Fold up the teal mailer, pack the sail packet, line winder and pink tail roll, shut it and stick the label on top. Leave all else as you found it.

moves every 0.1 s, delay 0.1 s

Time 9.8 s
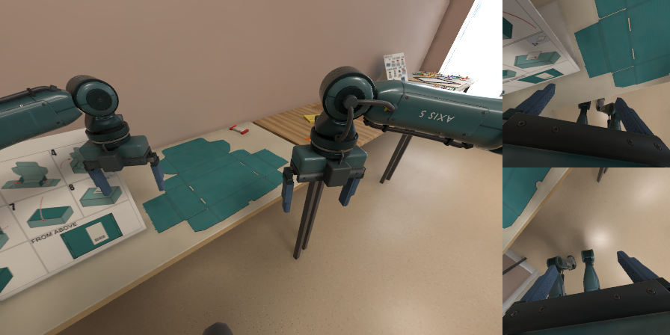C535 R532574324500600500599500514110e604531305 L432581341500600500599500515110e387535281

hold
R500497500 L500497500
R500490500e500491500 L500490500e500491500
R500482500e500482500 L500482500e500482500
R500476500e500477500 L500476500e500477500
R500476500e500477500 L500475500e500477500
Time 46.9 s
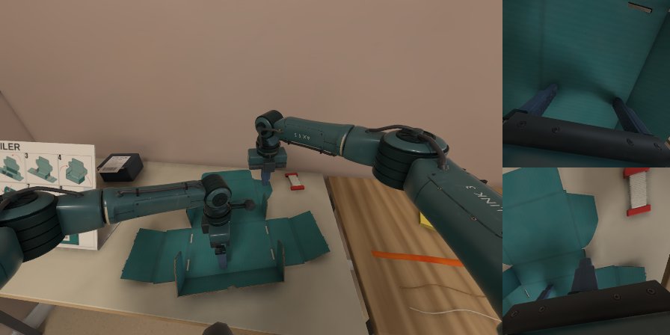C535 R512609382499600509599500511000e564545323 L481632337500600500512500401103e417559300

R499550506
R500534501
hold
hold
hold
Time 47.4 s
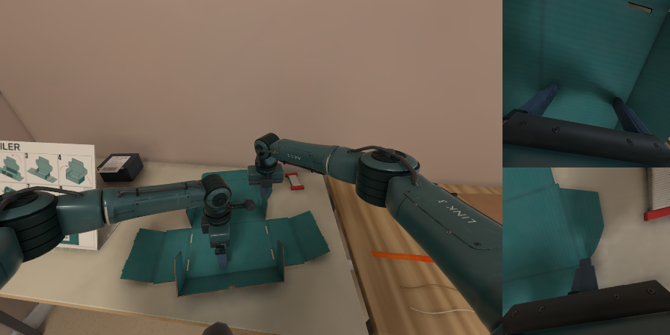C535 R512625385499599510599500512000e558555322 L480632337500600500512500401103e417559300

hold
R499502502
R499503503
hold
hold
hold
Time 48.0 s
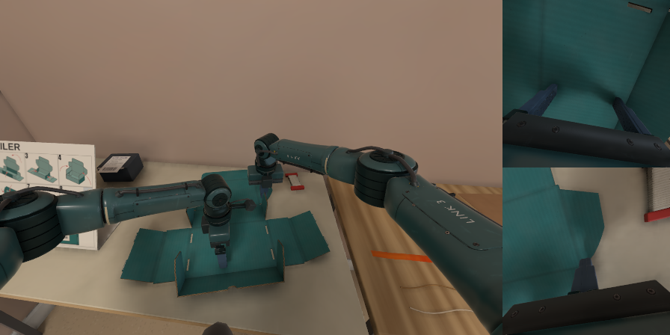C535 R512625385499599511599500511000e558555322 L481632337500600500512500401103e417559300

R497501499502499500500
R494499497505499500500
R496495495503499500500
R500491493499500500500
R502488491496500500500
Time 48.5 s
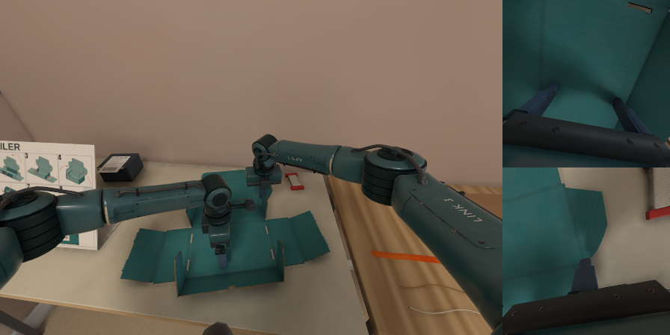C535 R510623383499599515599499513000e561554322 L481632337500600500512500401103e417559300

R501488489495500500500
R501488485495500499500
R503490481495500499500
R503493478494500499500
R500502505501500500500 L500501502
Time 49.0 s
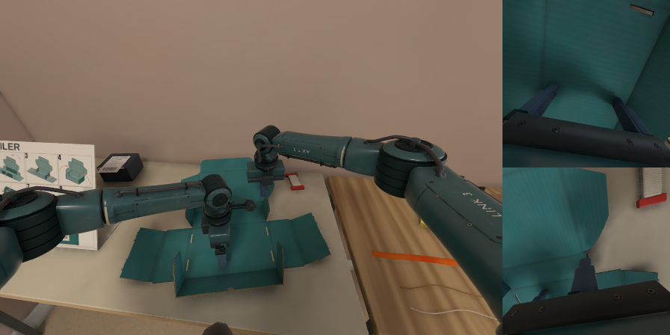C535 R511616377499600509599500512000e566549322 L481632337500600500511500401103e417559300

R498507512
hold
hold
hold
R499504511 L500504499
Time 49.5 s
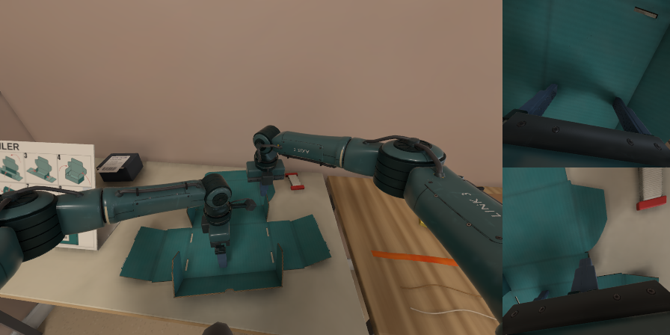C535 R511617378499599510599500512000e565549322 L481632337500600500512500401103e417559299

R498508519 L500506499
R500516515499502500500 L500509499
R502521506500504500500 L500511499
R503516502
hold
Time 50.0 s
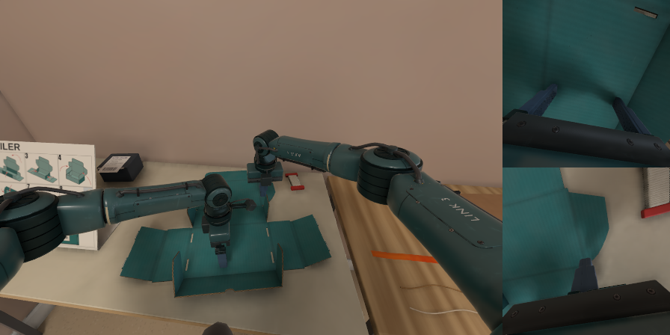C535 R511623384499599510600500509000e559553322 L481632337500600500512500401103e417560300

hold
hold
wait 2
R500500499
R501500497
R502500495499501500500
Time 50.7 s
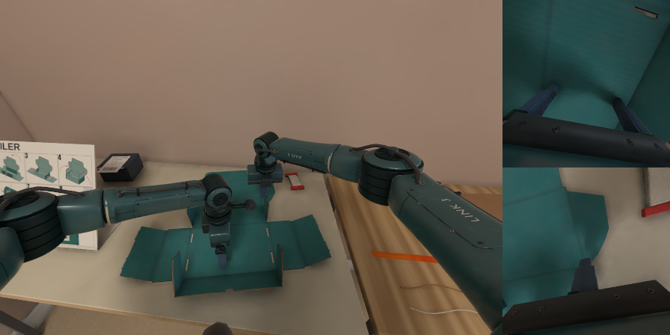C535 R512623383499599511600500509000e559554322 L481632337500600500512500401103e417559300

R502501495
R502500496
R501498497
R500497497499500500500
R500497496
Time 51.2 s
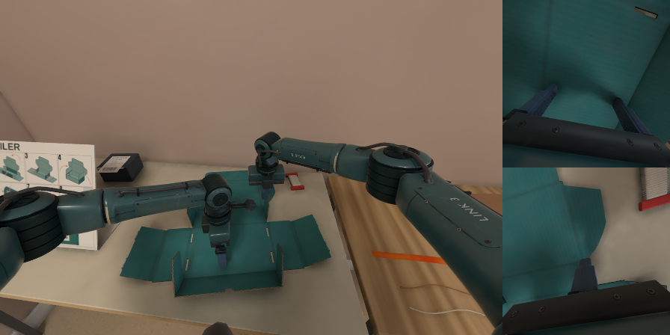C535 R512622381499600510600500508000e563553322 L481632337500600500512500401103e417559300

R501497496
R501497497499500500500
R500497496
R500497496498500500500
R500497496
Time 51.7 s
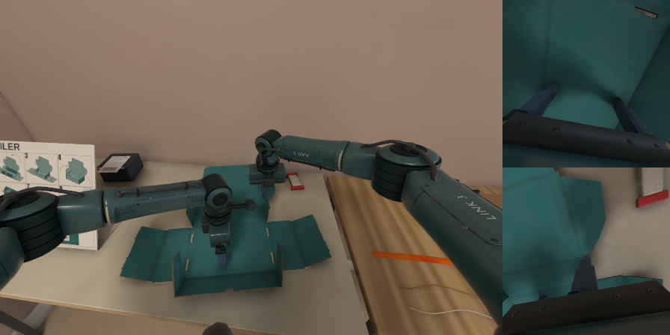C535 R513620379499600509600500508000e565551322 L481632337500600500512500401103e417559300

R500498495
R500498494498500500500
R501498494
R500498494
R500499493498499500500
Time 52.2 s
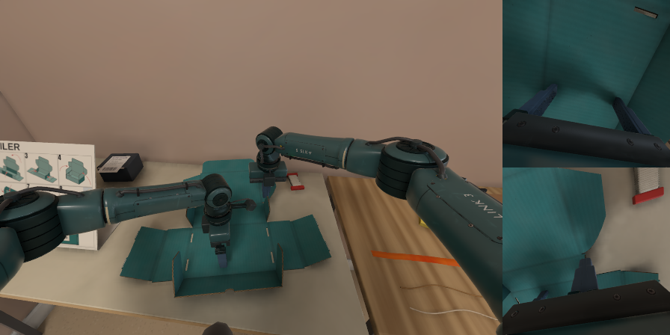C535 R513617377499600508600500508000e567550322 L481632337500600500512500401103e417559300

R500500493497499500500
R500500492
R501500492497500499500
R501501492
R500501492
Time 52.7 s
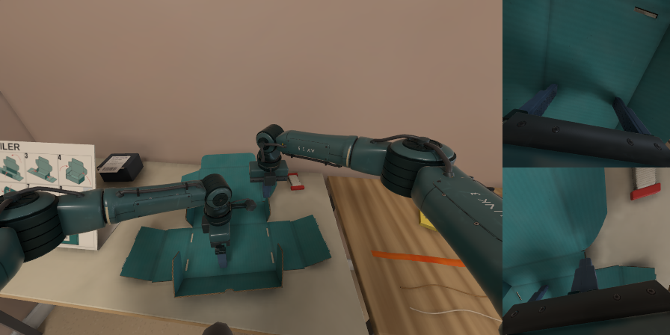C535 R513615375499600507600500508000e568549322 L481632337500600500511500401103e417559300

R500502493
hold
hold
hold
R501502491497500500500
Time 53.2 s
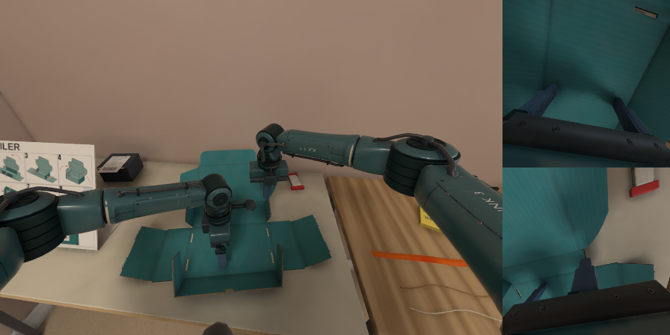C535 R513614373499600506600500508000e570548322 L481632337500600500511500401103e417559300

R501500484496500500500
R502500481
R501501480500499500500
R502503479502500500500
R502504478503500500500
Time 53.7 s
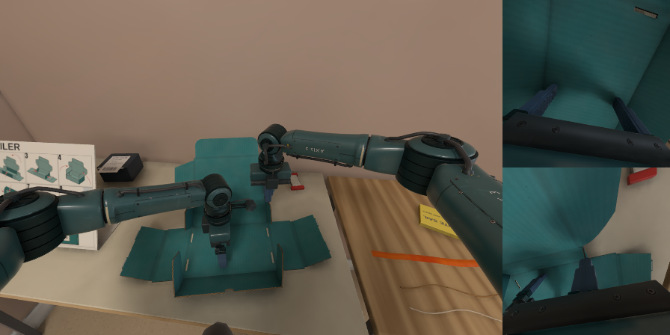C535 R514612366499600506600501508000e574547321 L481632337500600500511500401103e417559300

R502507478504500500500
R502509480504500500500
R502511481504500500500
R502511484503500500500
R502511488502500500500
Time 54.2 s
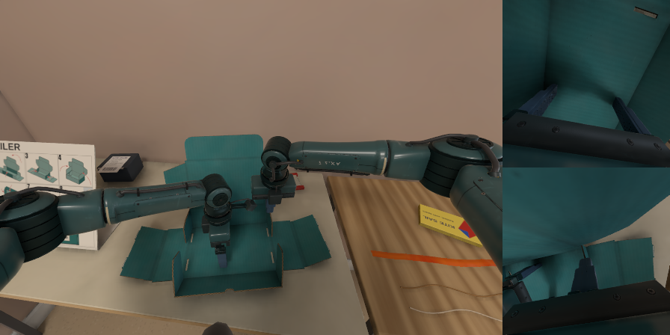C535 R514613356498599516600500508000e582546319 L481632337500600500511500401103e417560300

R501510493
R501508497
hold
hold
L497489499500500500500
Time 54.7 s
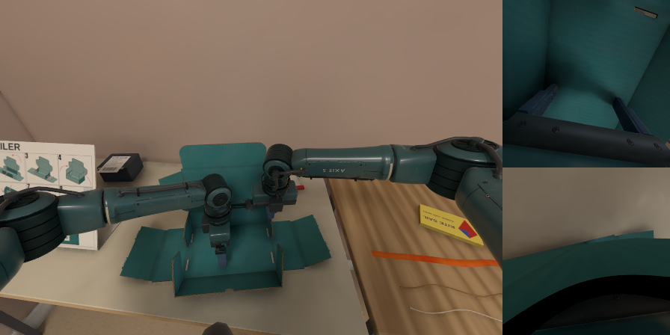C535 R515614353498599517600500508000e584547318 L481632337500600500511500401103e417560300

L495467499500501500500
L495448501501502499500
L494446498500502500500e488470499
L487453491499502500500e482471495
L480463481e474479489
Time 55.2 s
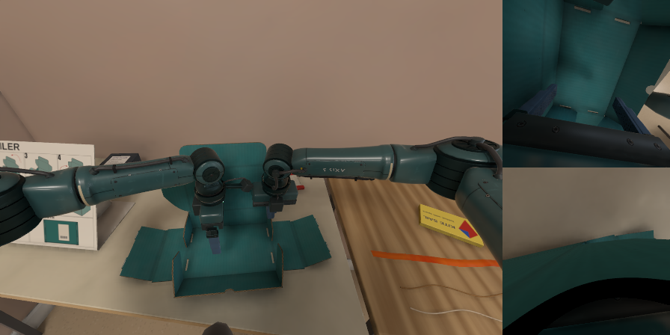C535 R515614353498599516600500508000e584547318 L478611336500600500509500400104e412551299

L471479471500501500500
L465493465
L463502461
L465507464
L475524480
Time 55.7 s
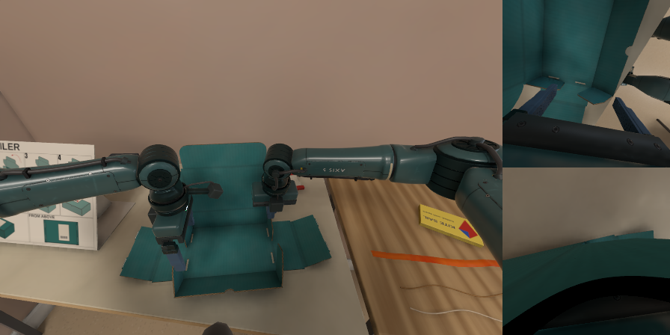C535 R515614353498599516600500508000e584547318 L461604319501600501507501400104e394545288

L485538498
L493527511
L497506517499500500495e505499505
L499494521
L499494521500500500492
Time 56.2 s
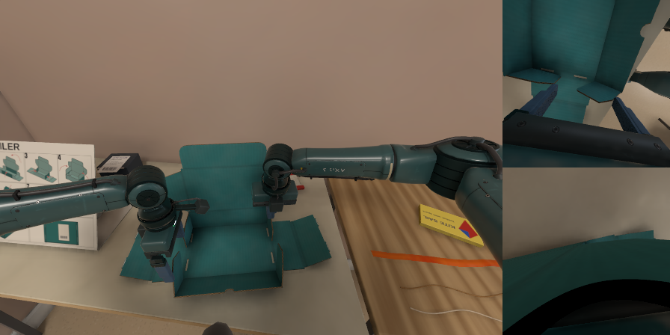C535 R515614353498599516600500508000e584546318 L455613320501600499507499400099e389549284

L499497520
L499499519500500501489
L499502518
L498505517501500500487
L498508515
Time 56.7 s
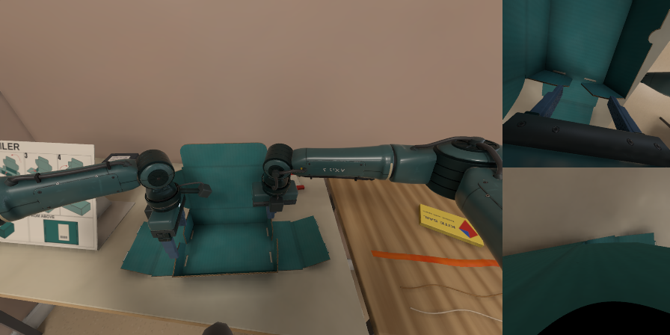C535 R515614353498599516600500508000e584547318 L455612330500600499507499400079e393548287

L499511513501500500487
L499513510
L499512507500500500494
L499511504
hold
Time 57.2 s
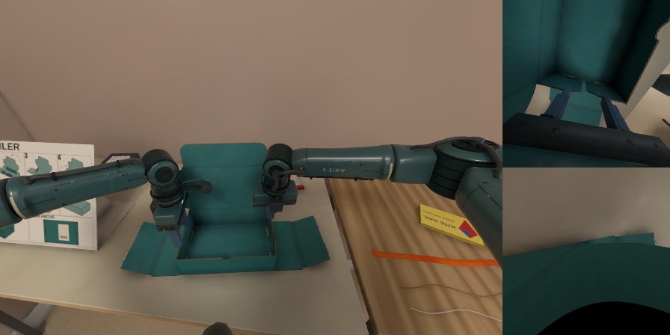C535 R515614353498599516600500508000e584547318 L454615336501600499507499400057e395550289

hold
R504486501
R509469500499500501510
R523470497498500503506
R538488493495500504508
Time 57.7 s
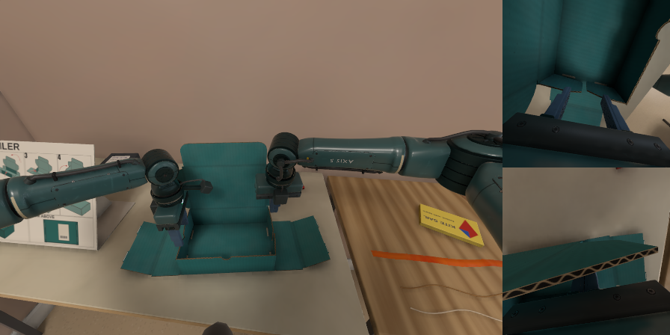C535 R517606352497599516600502508002e587544317 L454615336501600499507499400057e395550289

R547499491493500505500e544499475
R549501491493499505503e542500472
R547502491494499505500e538501470 L500508500500500500500
R547503491494500505500
R545509492493500506500
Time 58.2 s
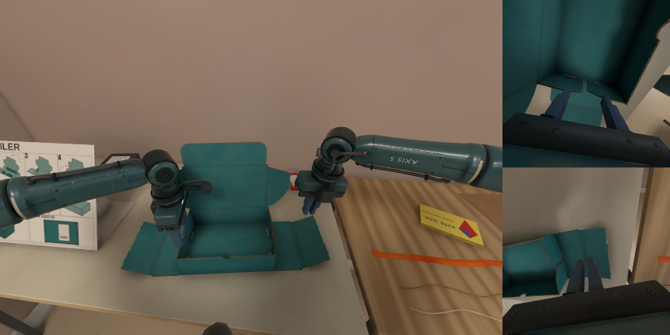C535 R542605347488599505599512508008e608543303 L454615336501600500507500400057e395550289

R541518493494500507500
R528531496496500509500
R516542498497500510500
R507548500498500510500
R504546501499500509500
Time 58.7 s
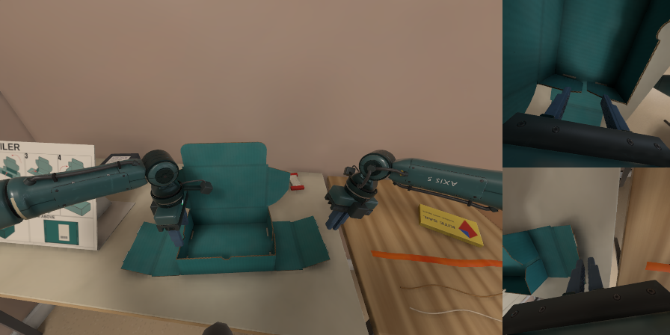C535 R558620344472596498596528507008e619548290 L454615336501600500507500400057e395550289

R501529501500500506500
hold
R500501501
hold
hold
hold
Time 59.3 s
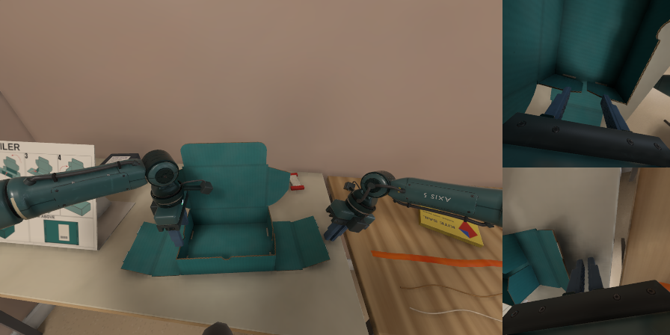C535 R559630345466594497594535507008e619553289 L454615336501600500507500400057e395550289

hold
R499499500
hold
R500500501
R500501501
hold
R495501499499501502504
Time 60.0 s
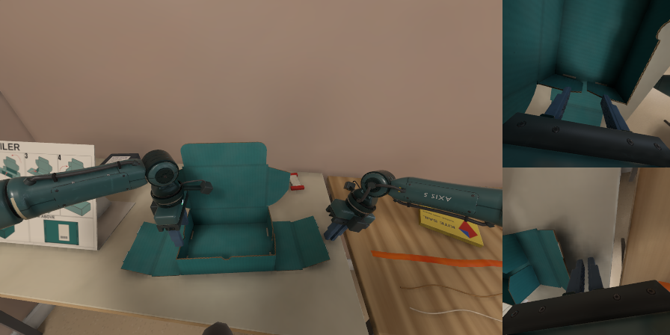C535 R559629344466594497594534507008e619553289 L454615336501600500507500400057e395550289

R488500496499502507500
R484496496499503510510
R486491498499502509500
R486487500500500508513
R486486500500500507500e500496501
